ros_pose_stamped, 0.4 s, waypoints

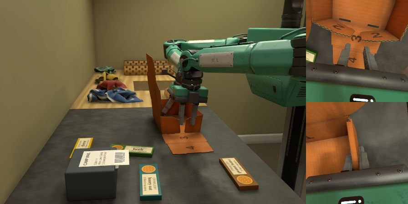R 551 -95 28, 53 -3 -85, -5 -100 0, 9. L 536 160 67, 6 -1 -100, -100 4 -6, 30. Base. Camera 824 959 382, -20 -94 -28, -98 20 0
right_pose: {position: {x: 0.5505, y: -0.0953, z: 0.0277}, orientation: {x: 0.961, y: -0.025, z: 0.275, w: 0.008}}
right_gripper: {position: 0.0093}
left_pose: {position: {x: 0.5358, y: 0.1599, z: 0.0673}, orientation: {x: -0.691, y: 0.723, z: -0.024, w: 0.021}}
left_gripper: {position: 0.0304}
base: {forward: 0.0000, left: 0.0000, turn_left: 0.000}

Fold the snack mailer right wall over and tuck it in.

right_pose: {position: {x: 0.5504, y: -0.0958, z: -0.0010}, orientation: {x: 0.962, y: -0.026, z: 0.272, w: 0.007}}
right_gripper: {position: 0.0083}
left_pose: {position: {x: 0.5364, y: 0.1599, z: 0.0664}, orientation: {x: -0.691, y: 0.723, z: -0.024, w: 0.021}}
base: {forward: -0.0001, left: 0.0002, turn_left: 0.001}
